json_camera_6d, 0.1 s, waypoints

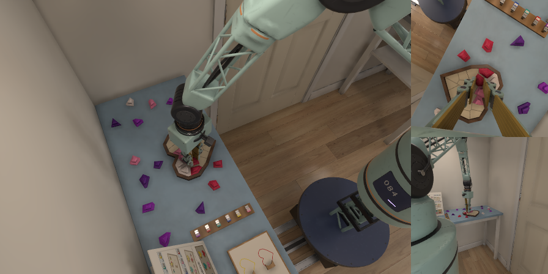R -49 78 1030, -1 50 87, -68 64 -37, 24. Base. Camera 986, 1 -50 -87
{"arm": {"position": [-0.049, 0.078, 1.030], "rotation": [0.736, 0.589, -0.334, -0.677, 0.635, -0.371], "gripper": 0.024}, "base": [0.000, 0.000, 0.000]}

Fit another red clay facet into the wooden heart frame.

{"arm": {"position": [-0.049, 0.082, 1.036], "rotation": [0.729, 0.595, -0.338, -0.685, 0.629, -0.369], "gripper": 0.020}, "base": [0.000, 0.000, 0.000]}
